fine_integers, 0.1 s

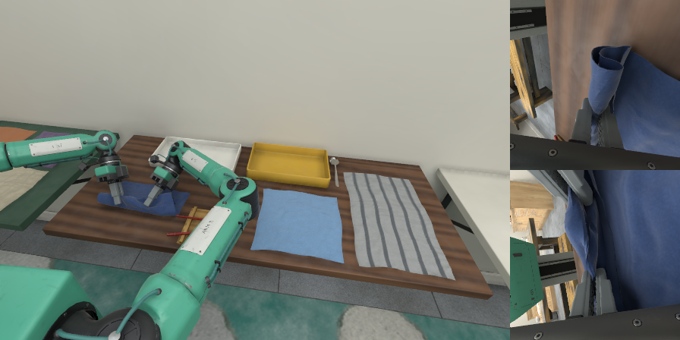R 572 -37 32, -75 40 -52, 55 -4 -83, 4. L 571 67 32, -58 -32 -75, 80 -6 -59, 8. Base. Camera -41 -431 698, 78 4 -62, 8 -100 4
57171,-3747,3242,-17112,-13168,5012,426,57096,6749,3225,-18993,-19926,9901,850,0,0,0

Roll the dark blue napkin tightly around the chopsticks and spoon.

57205,-3722,3256,-17099,-13141,4962,238,57190,6736,3224,-17703,-19123,10852,589,-5,3,2
